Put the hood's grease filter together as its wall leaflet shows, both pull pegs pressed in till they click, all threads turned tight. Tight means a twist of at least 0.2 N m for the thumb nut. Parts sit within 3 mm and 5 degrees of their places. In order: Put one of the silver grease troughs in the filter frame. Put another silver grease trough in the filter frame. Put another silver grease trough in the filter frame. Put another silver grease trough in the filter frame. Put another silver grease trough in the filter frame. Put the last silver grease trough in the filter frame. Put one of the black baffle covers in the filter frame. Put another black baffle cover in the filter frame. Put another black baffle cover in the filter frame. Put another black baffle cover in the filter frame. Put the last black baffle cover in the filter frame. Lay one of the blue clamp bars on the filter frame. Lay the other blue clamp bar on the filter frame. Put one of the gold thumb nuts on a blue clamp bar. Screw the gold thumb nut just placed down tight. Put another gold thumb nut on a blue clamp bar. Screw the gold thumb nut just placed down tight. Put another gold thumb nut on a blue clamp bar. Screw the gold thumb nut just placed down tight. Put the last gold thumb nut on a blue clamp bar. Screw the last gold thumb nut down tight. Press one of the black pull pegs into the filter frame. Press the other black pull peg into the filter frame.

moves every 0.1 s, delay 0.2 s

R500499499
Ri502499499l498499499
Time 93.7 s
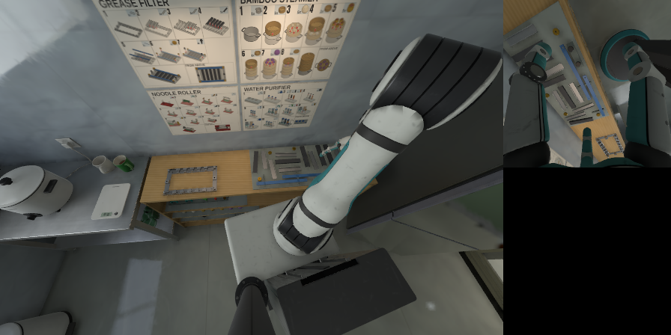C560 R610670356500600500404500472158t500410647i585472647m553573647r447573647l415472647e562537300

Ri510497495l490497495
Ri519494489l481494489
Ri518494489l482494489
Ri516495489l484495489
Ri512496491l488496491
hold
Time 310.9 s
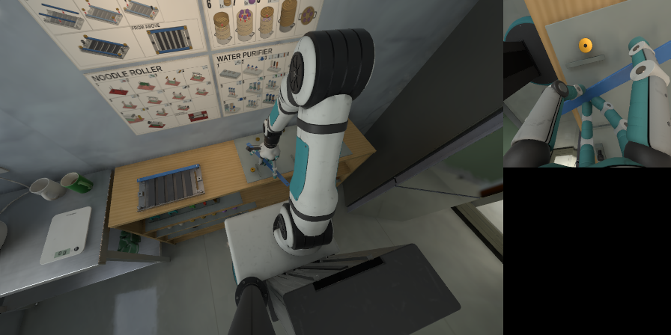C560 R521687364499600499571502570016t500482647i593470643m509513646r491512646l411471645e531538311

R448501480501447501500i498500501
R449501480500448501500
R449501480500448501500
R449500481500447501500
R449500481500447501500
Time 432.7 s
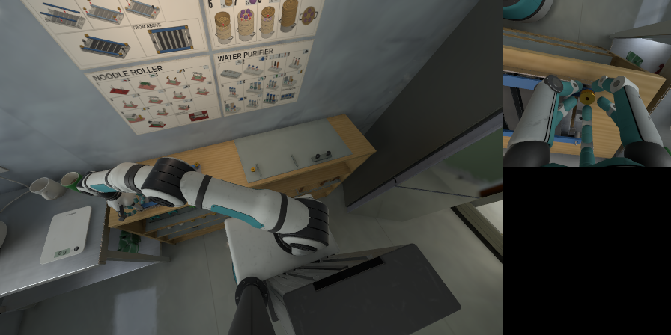C560 R366698311501600500404501527036t500474646i525491646m515521646r484521647l475491646e456591290

R502498499500448500500
R502498499500448500500
R502499500500448500500
R501499500500448500500
R501499499500448500500
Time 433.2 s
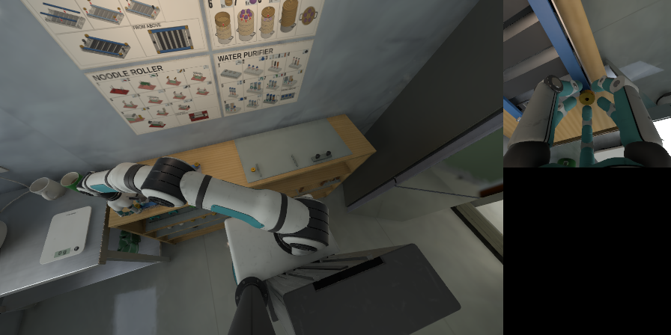C560 R366697311500600500423501436036t500474646i525491646m515521646r484521647l475491646e456591290

R501498499500448500500
R502498499500447500500
R502498500500447501500
R501499500500448501500
R501499499500448500500t500501500r501499500l501501500
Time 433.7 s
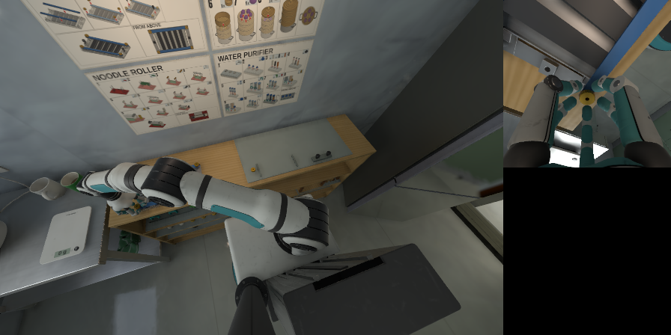C560 R366697311500600500501500400036t500474646i525491646m515521646r484521647l475491646e456591290

R502499499500448500500t500505500i497502500m498497500r503496500l504502500
R502498499500448500500
R501498500500463500500t500505500i497501500r503496500l504501500
R501499499500484500500t500505500i496501500m498497500r503496499l504501500
Rt500505500m498497500r503496499l504501500
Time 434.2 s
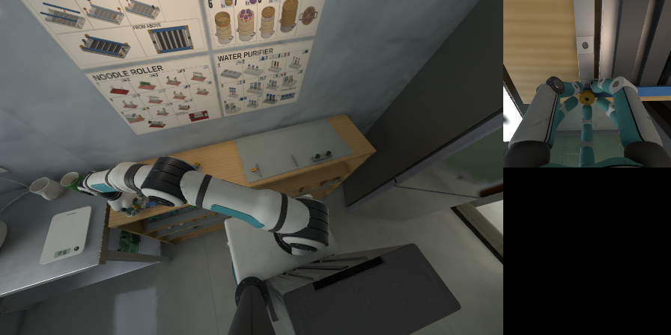C560 R366697311500600500587500450029t500478646i523493646m514519646r487518647l478493646e456591291

Rt500505500i496501500m498497500r503496500l504502500
Rt500499499i496501500m498496500r500501500l505502500
R502498500500516500500t500499499i496501500m501500500l501500500
R502499500500537500500t500506497i495502497m497496497r504494496l506502496
R502499499500549500500t500512495i490505493m492491493r508488493l512503492
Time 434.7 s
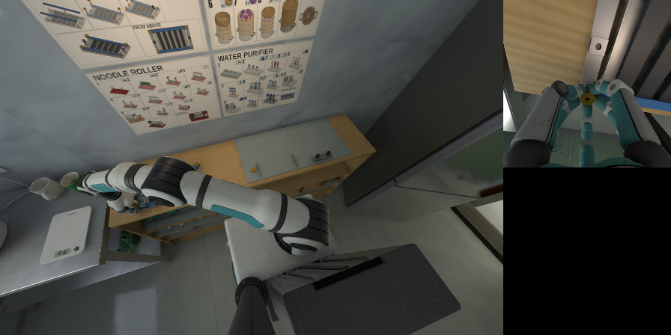C560 R365697311500600500590500456023t500481647i519494647m512516647r489516647l482494647e456591290

R502499499500552500500t500515493i483507489m489485490r512483489l519506489
R502498499500552500500i484506490l518505490
R502498499500552500500t500514493r510484490l517506490
R501498499500553500500m490487491
R501498499500553500500
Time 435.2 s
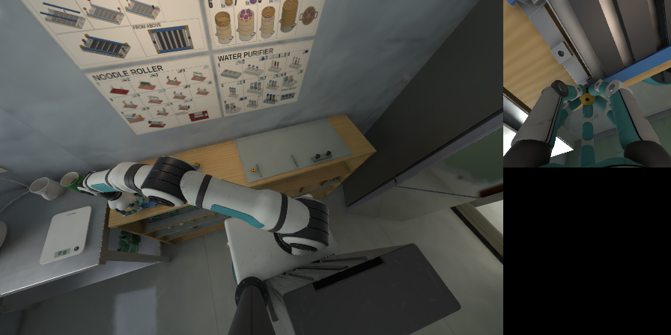C560 R366697311500600500528500404020t500483646i517494646m511514645r490516646l483495646e456590290

R501498499500552500500
R501498499500552500500
R501498499500552500500
R501498499500553500500
R501498499500553500500
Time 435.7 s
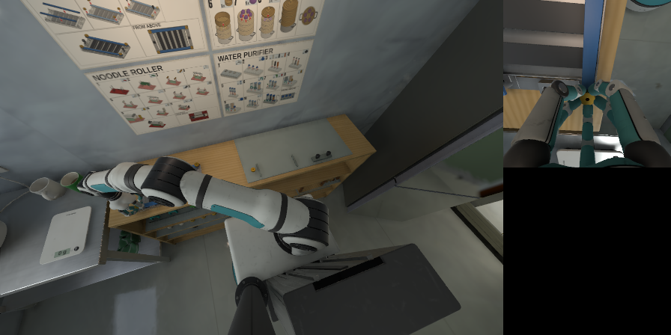C560 R366698311500600500429500430020t500483647i517494646m511514646r490516646l483495646e456591290

R501498499500552500500
R501498499500552500500
R501498499500552500500
R501498499500553500500
R501498500500553501500t500515492i485506492r509483490l516505491
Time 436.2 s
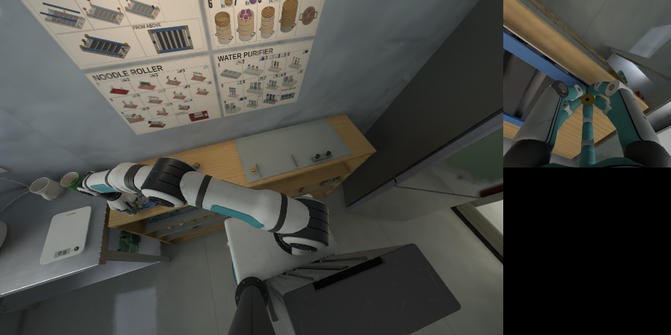C560 R366698311501600500402501519020t500483647i517494646m511515646r490516646l483495646e456591290

R501498500500552501500
R501498500500552500500
R501499500500553500500
R501499500500553501500
R501498500500552501500
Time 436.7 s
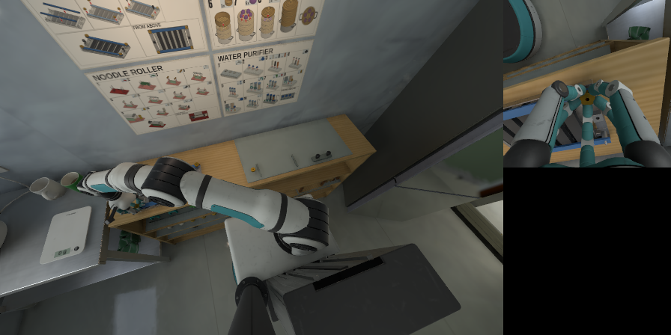C560 R366698311501600500452501588020t500483647i517494646m511515646r490516646l483495646e456591291

R501499500500552500500
R501499500500552500500m491486492r510483489l516506491
R502499500500552500500
R502499500500553500500
R502499500500553500500t500511494i490504494m494490494r507487493l511504494
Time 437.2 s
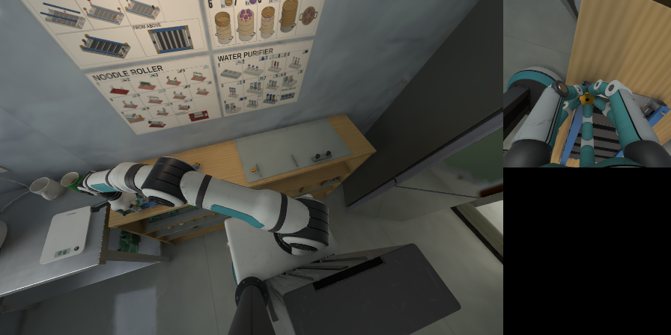C560 R365698311500600499554501584020t500483647i517494646m511515646r490516646l483495646e456591291

R502499500500552500500t500503498i497501498m498497498r502496498l503501498
R502499500500551500500t500499500i501500500m500501500r500501500l499500500
R501499499500535500500
R501499499501514500500m500501500r499501500
Rt500500499i501500500m500501500l500499500
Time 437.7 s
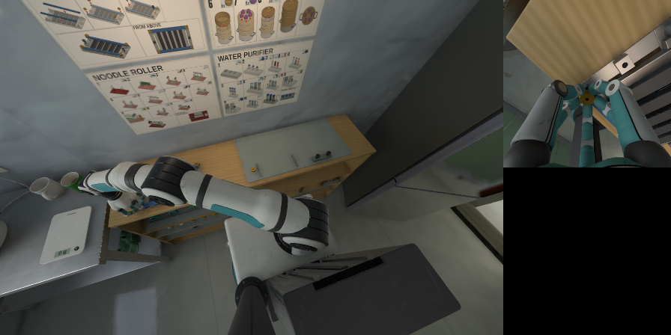C560 R365698311499600499600501506023t500481647i518493646m512515646r489517647l481494647e456591291

R502499499500500500500t500497499i503499499m502503499r498502499l497498499
Rt500492499i507498499m504506499r495505499l493497499
Rt500492500i506499500m503505500r496504500l494498500
R501498500500488500500t500496501i504500501l496499501
R501498499500468500500i501500501m500501501r499500501
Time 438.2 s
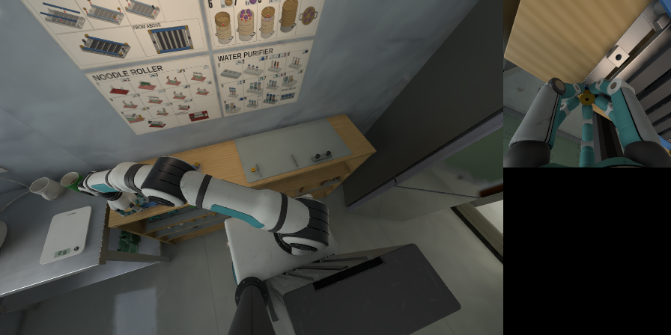C560 R366698311500600500600500500032t500476646i522492645m515519645r486520646l477493646e456591291

R501499499500453500500t500501500
R502499499500448500500
R502499500500448500500
R501498500500448500500
R501498499500448500500
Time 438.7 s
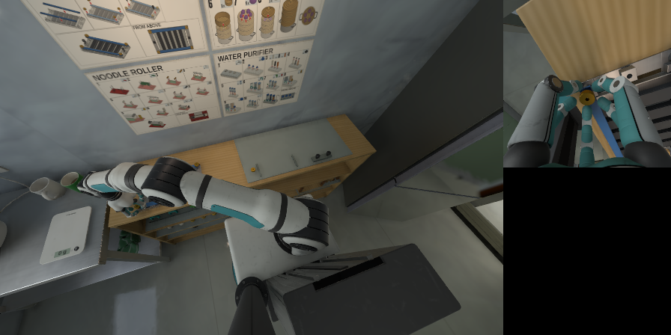C560 R366698311500600500576500565036t500474646i525492646m515521647r484521647l475492647e456591291

R501499499500448501500
R502499499500447501500
R502498500500447500500
R501498500500448500500
R501499499500448500500
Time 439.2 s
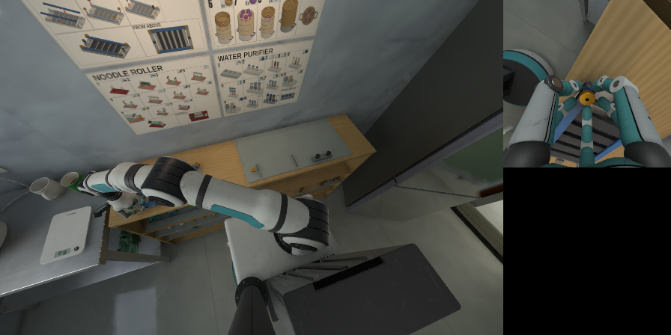C560 R366698311500600500489500599036t500474646i525492646m515521647r484521647l475492647e456591291

R502499499500448500500
R502499499500448500500
R501498500500448500500
R501499500500447500500
R501499499500447500500
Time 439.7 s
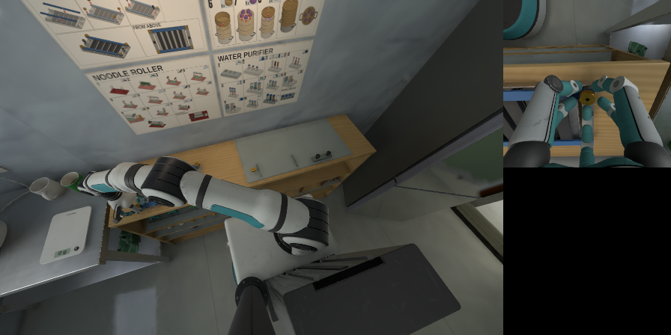C560 R366698311500600500417500556036t500474646i525492646m515521647r484521647l475492647e456591291

R502499499500448500500
R502498499500448500500
R501498499500448501500
R501498499500448501500
R502499500501448500500
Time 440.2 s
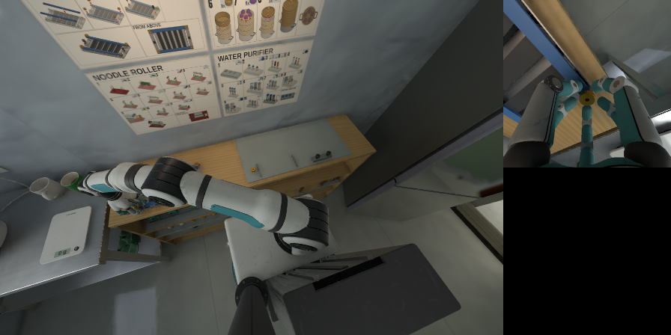C560 R366698311501600500411500453036t500474646i525492646m515521647r484521647l475492647e456591291

R502499500501448500500
R501499499500447500500
R501498499500447500500
R501499499500448500500
R501499499500448500500
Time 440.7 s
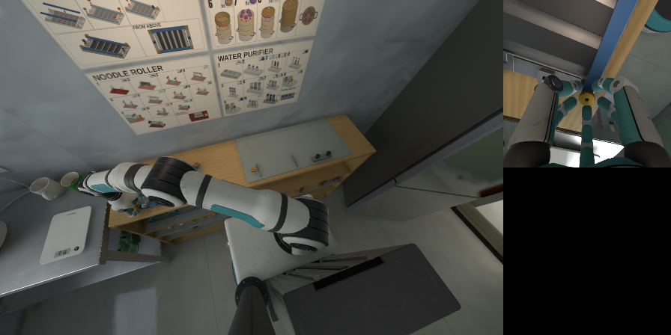C560 R366698311500600500479500402036t500474646i525492646m515521647r484521647l475492647e456591290

R502499499500448500500t500501500i499501500m499499500r502498500l502500500
R502498500500448501500t500505500i496502500m497496500r504496500l505501500
R501498500500448501500r504495500l505501500
R501498500500461500500t500505500i495501500m497496500r504495500l505502500
R501499499500482500500t500505500i495501500m497496500r503495500l506502500
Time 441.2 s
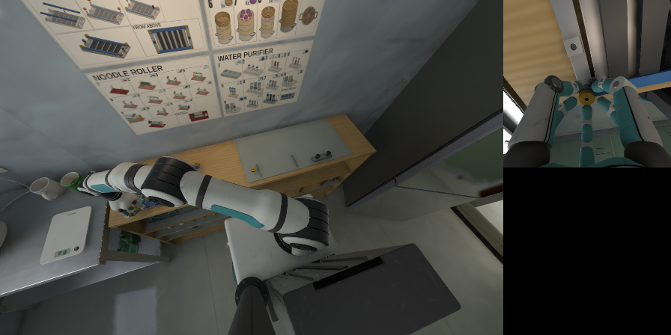C560 R366698311500600500569500428033t500475646i524492647m514520647r486520647l476492647e456590290

Rt500505500i495501500m497496500l506502499
Rt500499500i495502500m497496500r501499499l506502500
Rt500503498i496502497m497496497r504494496l505502497
R502499499500513500500t500508495i489504493m494491493r508488492l511504493
R502499499500534500500t500513493i483505489m490486489r512483489l518506488
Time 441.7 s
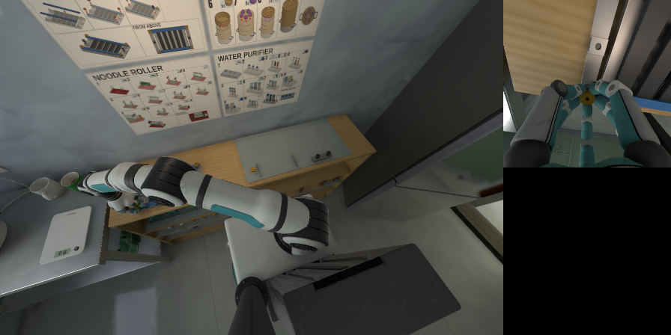C560 R365697311500600500590500456023t500480647i519494648m511516648r489516648l482494648e456591291

R502499500500548500500t500514493i483506490m489486490r512483489l518506489
R502498500500552500500
R502498500500553500500m489487491
R502498500500553500500i483505490
R502498500500552500500
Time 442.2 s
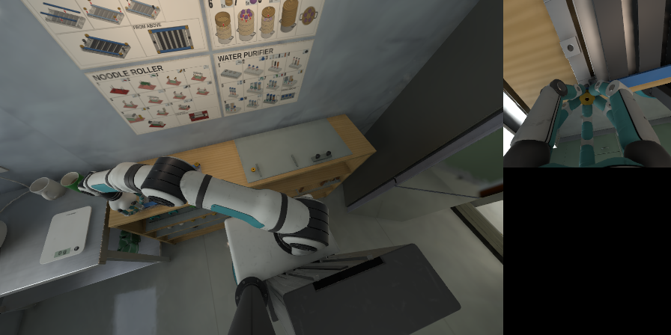C560 R366698311500600500548500412020t500482646i518494646m511514646r490514647l483494646e456590291

R502498499500552500500
R502498499500553499500
R502498499500553499500
R502498499500552500500
R502498499500552500500
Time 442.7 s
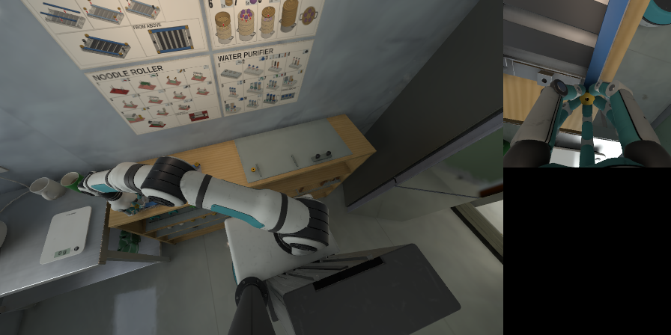C560 R366698311500600500445500416020t500482646i518494646m511514646r490515647l483495646e456591290

R502498499500552500500
R502499499500553500500
R502499499500553500500
R502498499500552500500
R502498499500552500500
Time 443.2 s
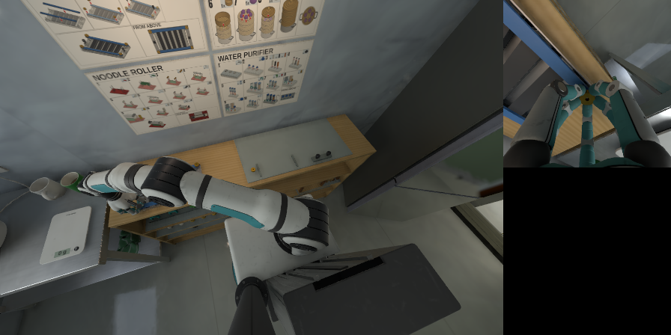C560 R366698311500600500400500498020t500482646i518494646m511515646r490515647l483495646e456591290

R502499499500552500500
R502499499499552500500
R502498499499553500500r511483488l518504489
R501498499500553500500
R501499499500552500500
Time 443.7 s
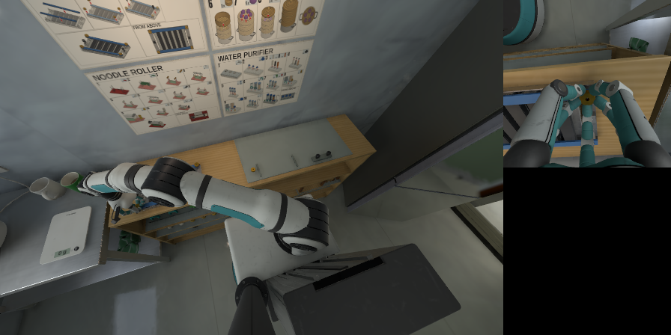C560 R366698311500600500442500581020t500482646i518494646m511515646r490515647l483495646e456591291

R501498499500552500500
R501499499500553500500
R501499499500553500500
R501498499500552501500
R501499499500552500500
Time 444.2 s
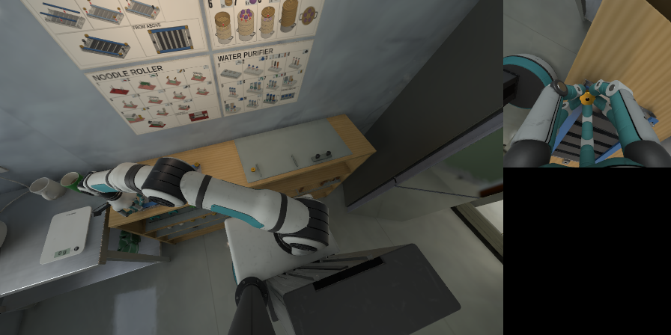C560 R366698311501600500526500597020t500482646i518494646m511514646r490514647l484494646e456591291

R501499499500552500500t500509495i487503493m491490493r508487492l513504493
R501499500501553500500t500503499i495501498m497497498r503495498l505501498
R501499500501552500500t500499500i501500500m500501500r499500500l499500500
R501499499500537500500
R502499500500516500500t500499499m500501499r499500499l500500499
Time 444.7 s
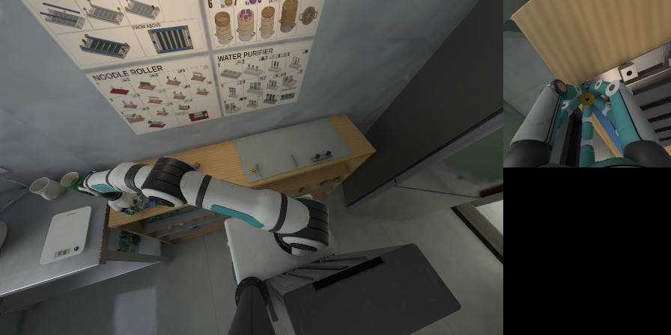C560 R366698311500600500594500533020t500481646i518494646m511515646r490515647l483494647e456591291

R502499500i501500499m500500499r500500499l500499499
Rt500497500i503499500m502502500r499502500l498499500
Rt500494500i506498500m503505501r496506500l494497500
R501498499500490501500l493498500
R501498499500470501500t500497500i503499500r497504500l496499500
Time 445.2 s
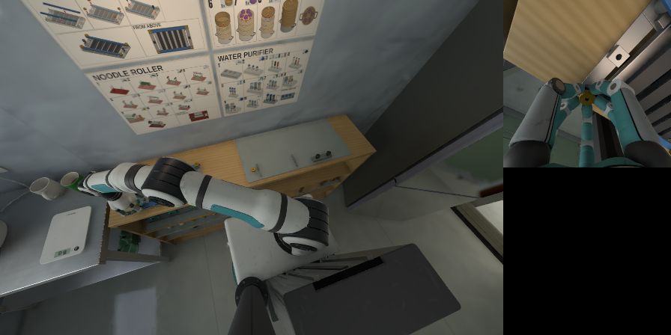C560 R366698311500600500600500500026t500478646i521493646m513517646r488517647l480494646e456591291

R502498499500454500500r499501500
R502498500500448500500
R501498500500448500500
R501498499500448500500
R501499499500448500500
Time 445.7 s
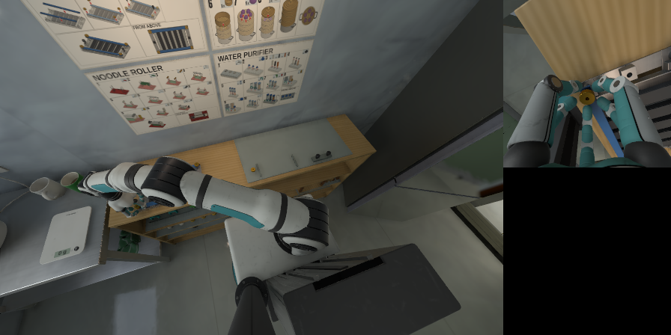C560 R366698311500600500583500556036t500474646i525492646m515521647r485521647l475492646e456591291

R502499499500448500500
R502498500500448500500
R501498500500447500500
R501498499500447500500
R501498499500448500500
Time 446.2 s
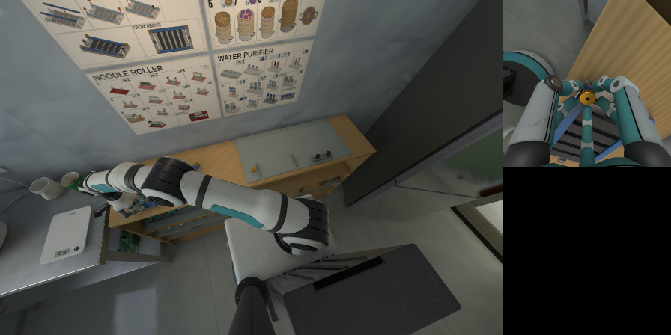C560 R366698311500600500492500600036t500474646i525492646m515521647r485521647l475492646e456591291

R501498499500448500500
R502498500500448500500
R502498499500448500500
R501498499500448500500
R501499499500447500500
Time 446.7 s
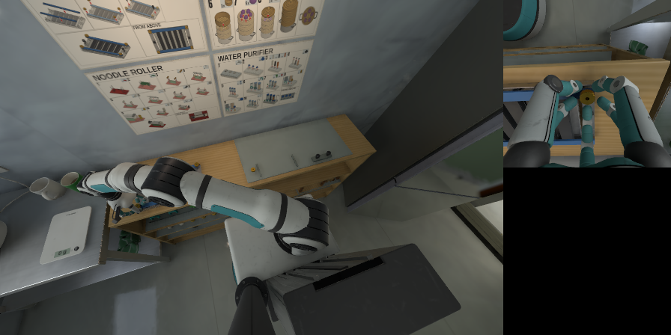C560 R366697311500600500413500549036t500474646i525492646m515521647r485521647l475492646e456591290

R501499500500447500500
R502498500500448500500
R502498499500448500500
R501498499500448500500
R501498499500448500500
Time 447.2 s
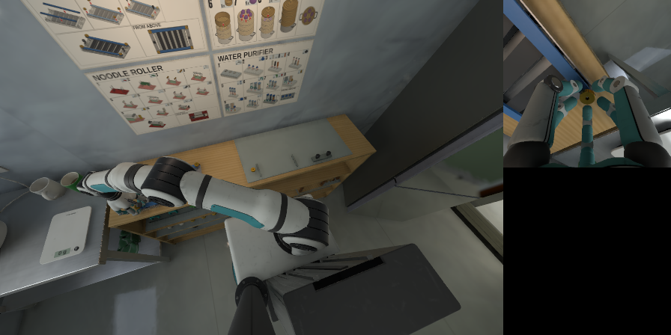C560 R366697311500600500407500464036t500474646i525492646m515521647r485521647l475492646e456591290

R501498499500448500500
R502498499500448500500
R502498500500447500500
R501498500500447501500
R501498499500448501500
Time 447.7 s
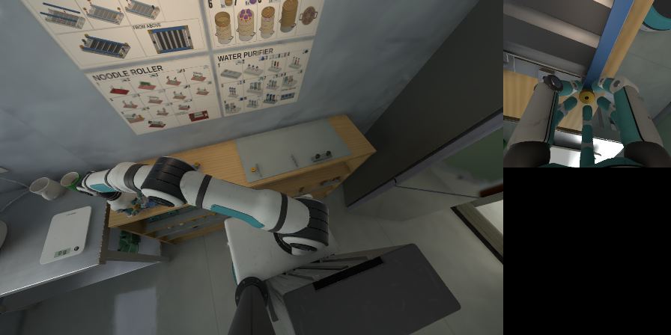C560 R366697311500600500477500403036t500474646i525492646m515521647r485521647l475492646e456590290

R502499499500448500500m499498500r501499500l501500500
R502499499500448500500t500504500i497501500m497496500r503496500l504501500
R501498500500448500500i496501500m497495500r503495500
R501498500500459500500t500504500m497495499l505502500
R502499500500480500500t500504500i496501500m497495499r503495499l505502500
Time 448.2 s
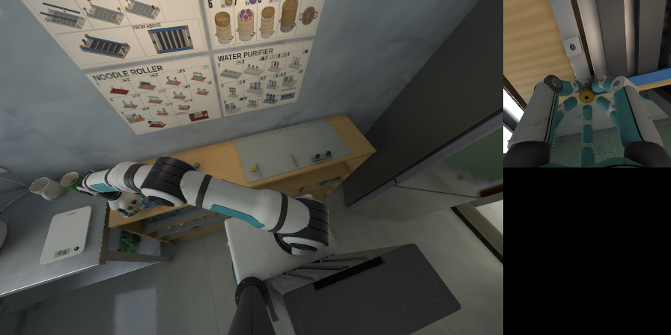C560 R366697311500600500574500433031t500476646i524492646m513519647r486520647l477492647e456590290

R501499499500495501500t500504500i496501500m497496500r503495500l505502500
R501498499t500504500i496501500m497496500r503496500l501500500
Rt500499500i496502500m500500499r500500499
Rt500502499i497501499m497496498r503496498l505502498
Rt500508496i491503495m493491494r507490494l512504494
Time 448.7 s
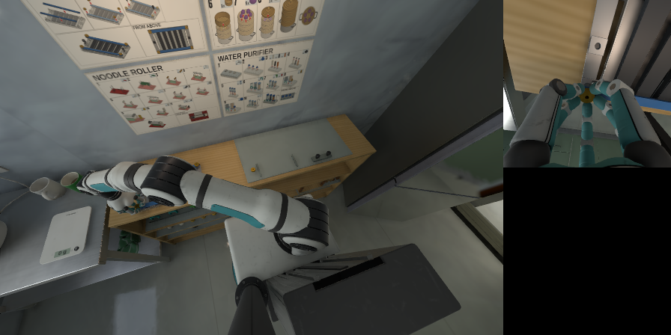C560 R366697311500600500590500456022t500480647i519494647m511515648r489515648l481494647e456590291

Rt500511495i488504493m491488492r509487492l515505492
Rm491488492
Rr508487492
Rm491488492
Ri488503493l514505492
Rm490488492
R501499500500512500500t500510495i487504493m490487492r508486492l515506492
R501499500500532500500
R501499500500547500500t500511494i486504492m489486490r509485490l516506491
R501499500500552500500t500512494i485504491m488485489r510483489l518506490
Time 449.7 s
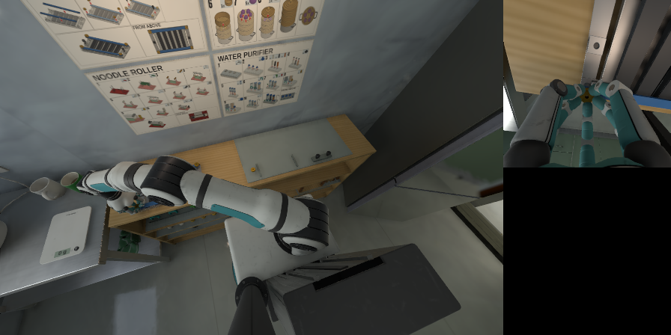C560 R366697311500600500583500445019t500482646i517494646m510514647r490515647l483494646e456590291

R501499500500553499500t500512493l518506489
R502500500500553499500t500509496i490502495m489487491r508486491l514505492
R502502500500553500500t500504497i490504494m492490493r507489493
R502503500500552500500t500505497i489504493m491489492r508488492l513504492
R502503500500552499500t500506496i488505492m490488491r508488491
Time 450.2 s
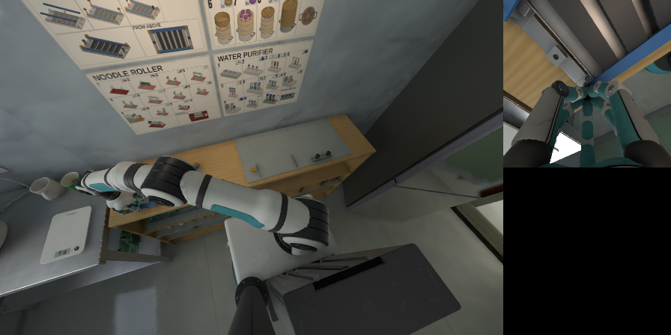C560 R365696311500600500512500401011t500486644i515495644m509511645r493511645l486496645e456590291

R502503500500553499500t500507496i487505492r509487491l514505491
R503504500500553500500
R503504500500553500500
R503505500500553499500
R503505500500553499500
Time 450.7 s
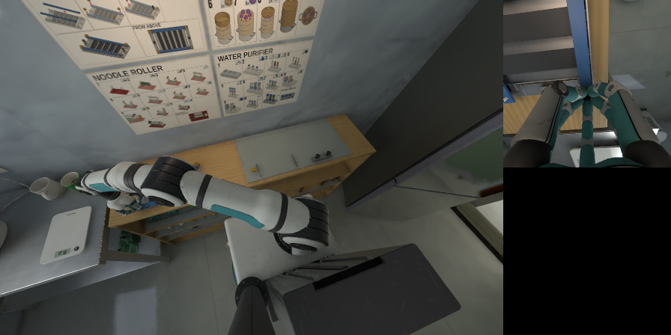C560 R365696311499600500424500435011t500486644i515494645m509510645r493511645l486495645e456590291

R503505499500552499500
R503506499500552500500
R503506499499553500500
R503507499499553499500
R503507498499553499500
